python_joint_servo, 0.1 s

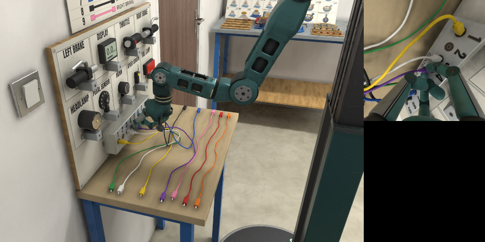R joints -5 15 89 0 -102 5, 560 33 899, 66 0 -75, 75 0 66, 21, tips 0 29 104, 11 7 150, -12 7 150. Torso joints 778. Base. Camera 116 970 1511, 25 -83 -50, -96 -29 0
arm.servo_j([-0.088, 0.258, 1.548, -0.005, -1.785, 0.086])
arm.gripper.move(0.021)
arm.move_thumb(0.000, 0.029, 0.104)
arm.move_index(0.011, 0.007, 0.150)
arm.move_middle(-0.012, 0.007, 0.150)
torso.move(0.778)
base.move(0.000, 0.000, 0.000)

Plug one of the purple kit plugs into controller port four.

arm.servo_j([-0.085, 0.302, 1.479, -0.005, -1.758, 0.084])
arm.gripper.move(0.006)
arm.move_index(-0.001, -0.001, 0.143)
arm.move_middle(0.000, -0.001, 0.143)
